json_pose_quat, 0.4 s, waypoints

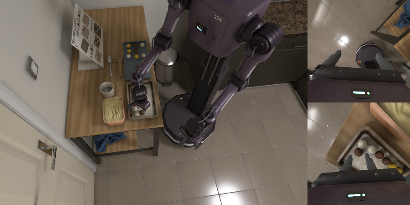R 474 -107 866, 0 0 -100, 12 -99 0, 40. L 423 241 911, 0 0 -100, 0 -100 0, 110. Base. Camera 824 379 2014, -33 -36 -87, -74 68 1
{"right": {"position": [0.474, -0.107, 0.866], "rotation": [0.002, 0.998, 0.062, 0.000], "gripper": 0.040}, "left": {"position": [0.423, 0.241, 0.911], "rotation": [0.002, -1.000, -0.001, 0.002], "gripper": 0.110}, "base": [0.000, 0.000, 0.000]}

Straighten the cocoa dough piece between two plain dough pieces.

{"right": {"position": [0.473, -0.107, 0.824]}}
